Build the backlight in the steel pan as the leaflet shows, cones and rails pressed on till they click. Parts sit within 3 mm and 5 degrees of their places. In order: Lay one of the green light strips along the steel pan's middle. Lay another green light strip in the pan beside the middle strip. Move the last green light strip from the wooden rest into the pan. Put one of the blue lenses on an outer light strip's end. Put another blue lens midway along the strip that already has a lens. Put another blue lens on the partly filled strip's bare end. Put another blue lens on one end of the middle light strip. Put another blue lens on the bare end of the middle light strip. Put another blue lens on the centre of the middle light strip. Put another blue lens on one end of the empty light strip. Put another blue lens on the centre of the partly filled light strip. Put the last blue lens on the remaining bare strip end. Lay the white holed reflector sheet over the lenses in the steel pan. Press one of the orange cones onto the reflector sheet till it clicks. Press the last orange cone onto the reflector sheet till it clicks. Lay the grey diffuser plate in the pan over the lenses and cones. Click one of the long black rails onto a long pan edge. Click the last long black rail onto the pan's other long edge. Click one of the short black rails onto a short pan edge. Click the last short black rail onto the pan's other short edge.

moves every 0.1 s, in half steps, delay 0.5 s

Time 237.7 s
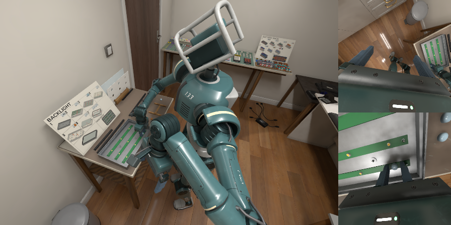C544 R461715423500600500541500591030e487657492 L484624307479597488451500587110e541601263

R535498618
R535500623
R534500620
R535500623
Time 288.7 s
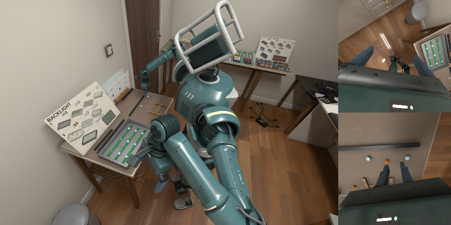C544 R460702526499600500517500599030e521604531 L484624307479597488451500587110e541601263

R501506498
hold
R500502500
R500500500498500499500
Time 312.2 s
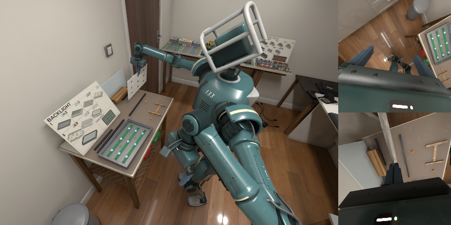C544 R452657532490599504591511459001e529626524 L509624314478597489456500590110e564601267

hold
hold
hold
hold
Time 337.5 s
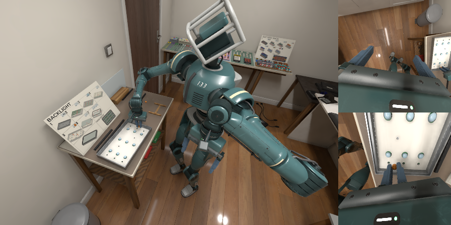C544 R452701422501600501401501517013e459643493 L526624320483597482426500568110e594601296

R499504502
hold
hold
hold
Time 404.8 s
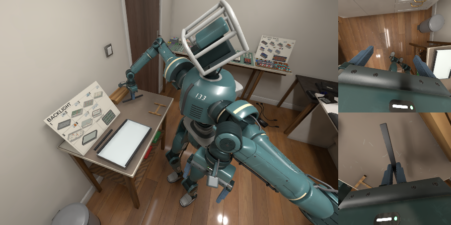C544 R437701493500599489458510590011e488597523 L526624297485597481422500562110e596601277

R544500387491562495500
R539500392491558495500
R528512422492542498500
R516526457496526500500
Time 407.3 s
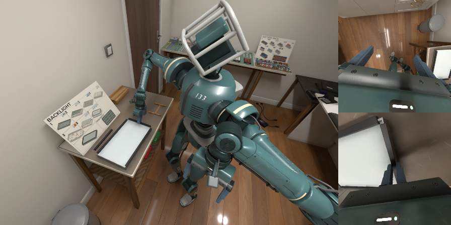C544 R453709443491598481542521589011e471616514 L526624297485597481422500562110e596601277

hold
R500500500503500499500
hold
hold
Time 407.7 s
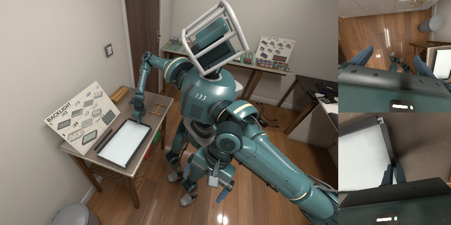C544 R453709443497600494542507590011e467620510 L526624297485597481422500562110e596601277

R500502500
R500506500
R500512500
R500518500
R500524500
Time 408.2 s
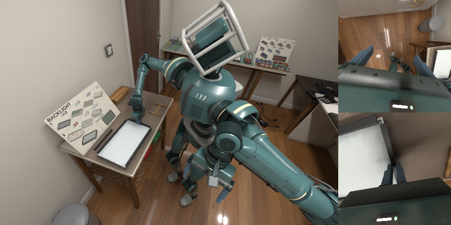C544 R453710443500600500542500591011e465621508 L526624297485597481422500562110e596601277

R500526500
R502530501
R502532501501500498500
R503532504
hold
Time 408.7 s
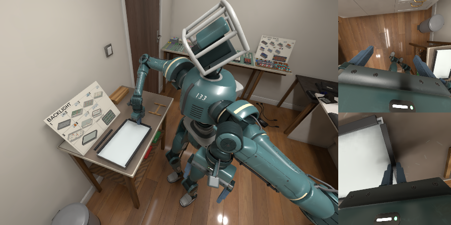C544 R453710443500600500543500591011e465621508 L526624297484597481422500562110e596601277

hold
R501530503
R502516501
R501500498
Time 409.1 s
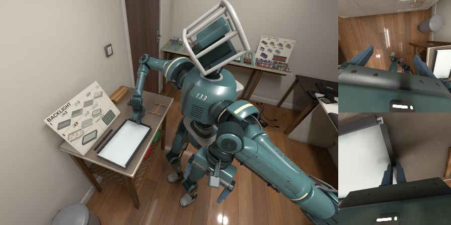C544 R453710443500600501543499591011e465621508 L527625297484597481422500562110e596601277

R501498498
R499496497
hold
hold
R500500500500500500500
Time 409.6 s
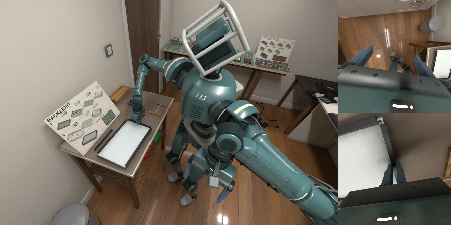C544 R453710443500600501543499590011e465621508 L526625297485597481422500562110e596602277

hold
hold
hold
R500500500500500500515
hold
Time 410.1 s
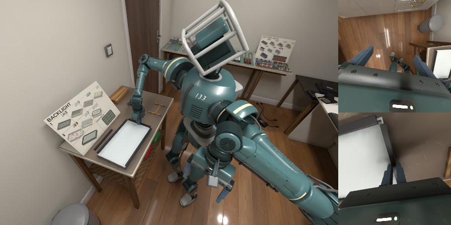C544 R453710443500600501543499590011e465621508 L526624297485597481422500562110e596601277

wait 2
R500498500
R495476497
R489450492500496500500
R467452478500474500500
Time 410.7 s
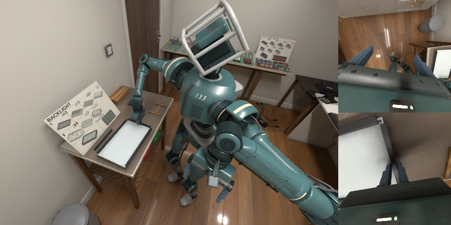C544 R453710443500600501543499590026e465621508 L526624297485597481422500562110e596601277

R440474464501448498500
R422492454501434498500
R414498450500428500500
R412500449500426500500
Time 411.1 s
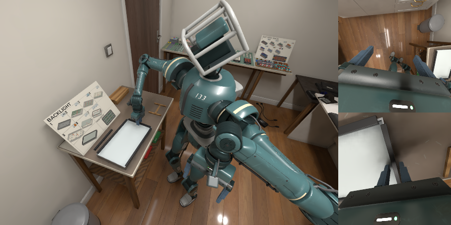C544 R452706443500600501542499591026e465620508 L526624297485597481422500562110e596601277

R412500449500426500500
R413500447500428500500
R413500447500428500500e461504429
R414500448499428502500e464504427
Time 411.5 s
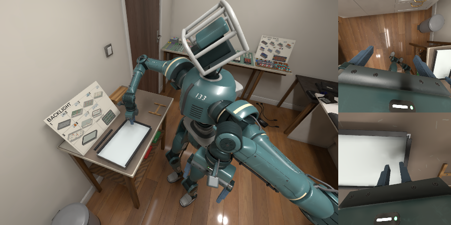C544 R438701435500600501505499600026e458623500 L526624297485597481422500562110e596601277

R414500450499428502500e469508422
R421506453500430500500
R430514461500436500500
R453530473499458502500
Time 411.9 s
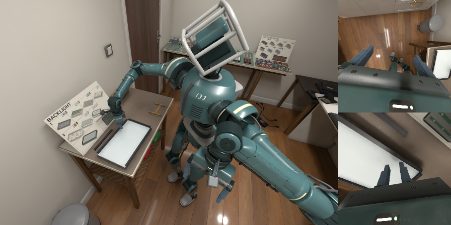C544 R419701424501600500452500588026e449626486 L526624297485597481422500562110e596601277

R475544487499482502500
R491540495
R498524499
R499510502
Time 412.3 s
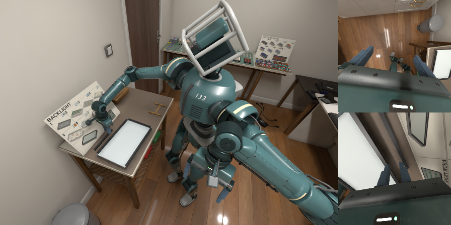C544 R401702413501600500414501552026e443628469 L526624297485597481422500562110e596602277

hold
R500502500
hold
hold
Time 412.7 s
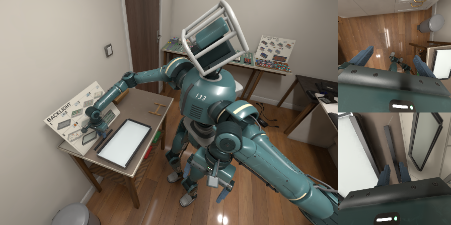C544 R395709411501600500408501540026e443632463 L526624297485597481422500562110e596602277

hold
R500512500
R502524501
R502526501
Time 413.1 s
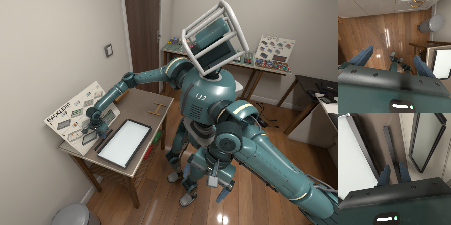C544 R395710411500600500408501540026e443632463 L526624297485597481422500562110e596602277

R499524502
R500520500
R500514500
hold
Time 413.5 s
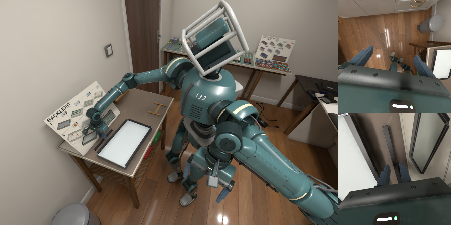C544 R396713411500600500408501540026e443633463 L526624297485597481422500562110e596602277

hold
R500500500
hold
R500500500500500500474
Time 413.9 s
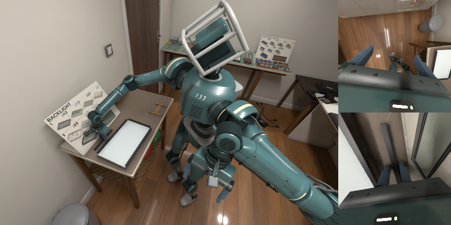C544 R396717411500600500408500540026e444635461 L526624297485597481422500562110e596602277

hold
hold
hold
hold
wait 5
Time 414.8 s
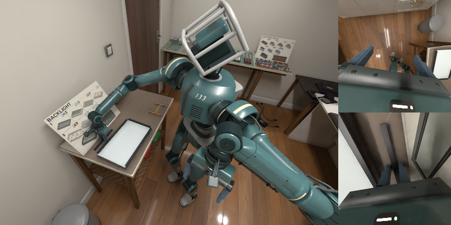C544 R396717411500600500408500540012e444636461 L526624297485597481422500562110e596602277

R500468500
R501436498500498500500
R508426481501484498500e489462508
R520436463503466495500
R527460444504448493500
R534486432505436491500
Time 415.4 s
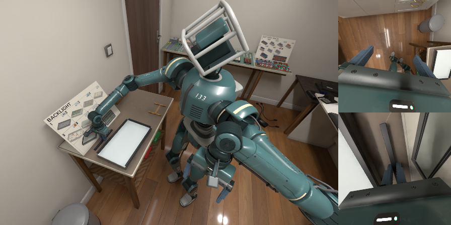C544 R396717411501600500408501540011e443634462 L526624297485597481422500562110e596602277

R538500425506430489500
R538500425506430489500
R537498427503430490500
R537500427503430490500
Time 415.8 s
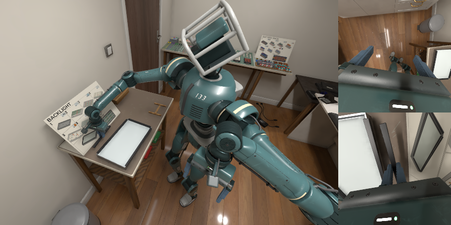C544 R398702405502600501403502523011e441628460 L526624297485597481422500562110e596601277

R535500426505430491500
R536500424505428491500e520494407
R535500430505430491500
R531502437505438491500
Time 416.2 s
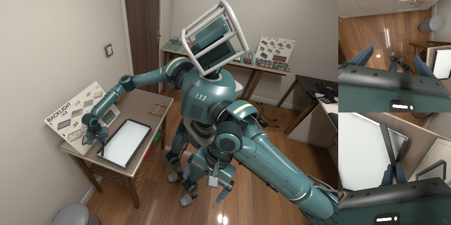C544 R406701389508599507405510471011e441629444 L526624297485597481422500562110e596601277

R521514457503458495500
R511526474502476496500
R503524490499490497500
R501516498
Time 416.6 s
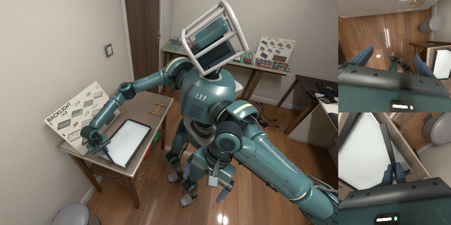C544 R413701372510598515434518427011e445629424 L526624297485597481422500562110e596601277

R500508500
R500504500
hold
hold
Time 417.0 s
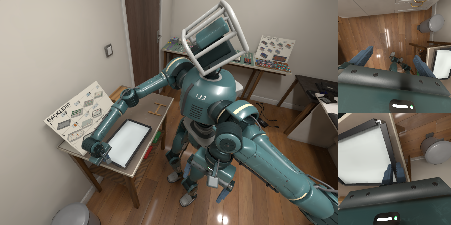C544 R417705364509598520458522412011e451631414 L526624297485597481422500562110e596601277

hold
R502506505500498500500
R506512510
R506514510
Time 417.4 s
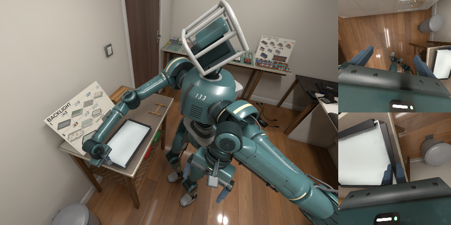C544 R417707364509598519458521412011e451632413 L526624297485597481422500562110e596601277

R503508506501500498500
R502504505
R503502506
R503502506
R502504505
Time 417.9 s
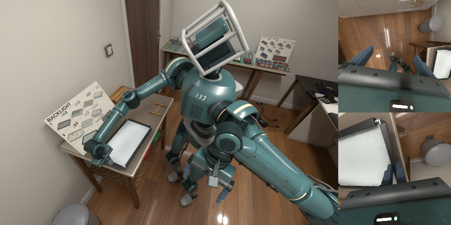C544 R418709366509598519459521411011e451633416 L526624297485597481422500562110e596601277

R500504504496500503500
R500504504491500504500
R501506503483500507500
R500504500477500508500
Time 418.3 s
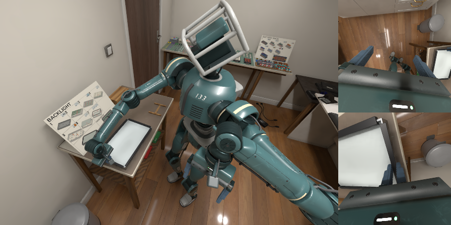C544 R419709366509598519459521411011e450633417 L526624297485597481422500562110e596601277

R500502500479500509500
R500502500483500507500e486496543
R500500500489500503500
R500500500
